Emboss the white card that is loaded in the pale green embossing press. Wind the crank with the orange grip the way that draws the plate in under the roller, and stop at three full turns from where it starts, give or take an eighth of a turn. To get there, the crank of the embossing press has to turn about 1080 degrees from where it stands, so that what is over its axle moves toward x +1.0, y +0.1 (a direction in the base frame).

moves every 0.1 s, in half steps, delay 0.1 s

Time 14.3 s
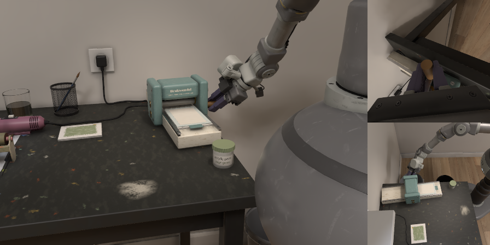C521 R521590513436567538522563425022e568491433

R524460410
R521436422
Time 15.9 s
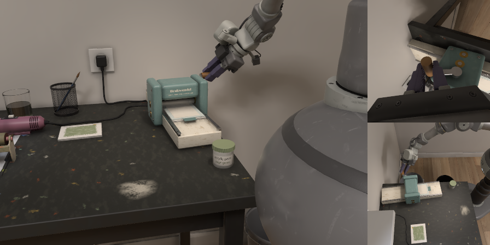C521 R517568524436569535523560424021e562477433

R500598500
R506596478e516560496
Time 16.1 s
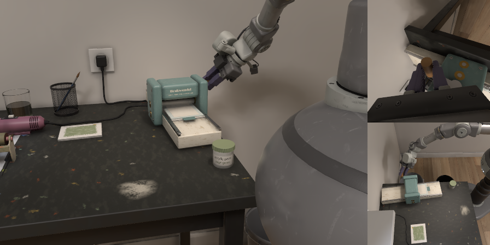C521 R517576525436568535523561424021e560488434

R513584452
R521566432
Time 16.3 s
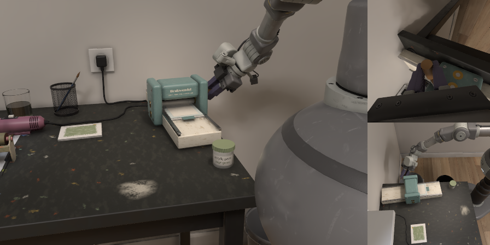C521 R517584523436568536523561424021e560495433

R525542418
R526522408
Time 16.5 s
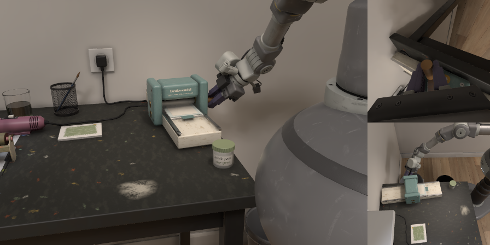C521 R519589518437568537522562425022e564494433

R526494406
R524468408e590424485
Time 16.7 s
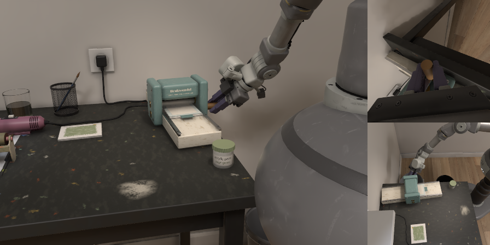C521 R522590510437568537522562425022e570489433

R521442418e582414479
R517422432e570410475
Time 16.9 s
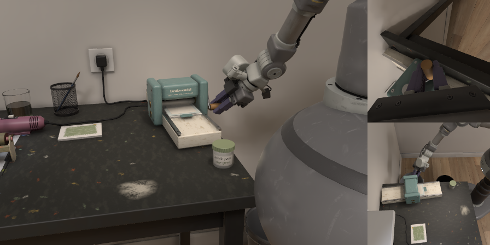C521 R524587503437568538522562425021e578482432

R509406456
R504400478
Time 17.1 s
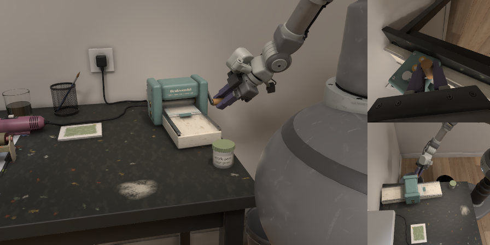C521 R525580498437568537522562425021e584475430

R496400506
R489406530
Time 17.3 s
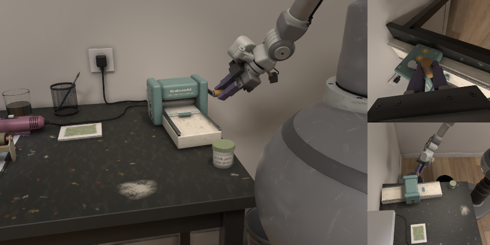C521 R526572496437569537523561424021e586467428

R481420556
R475440578
